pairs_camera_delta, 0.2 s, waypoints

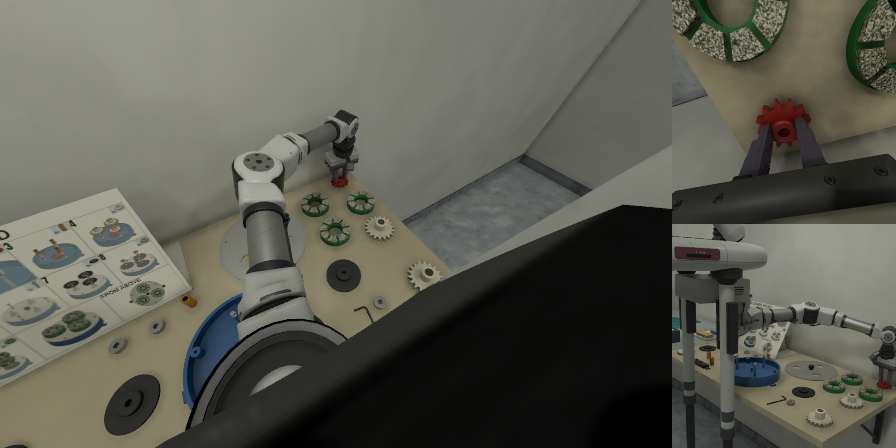R 15 -178 855, -6 53 85, -88 37 -29, 29. Base. Camera 603, 0 -61 -79

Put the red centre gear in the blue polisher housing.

position x=-12 y=-5 z=-43 grip=-29 | base forward=+0 left=+0 turn_left=+0.0
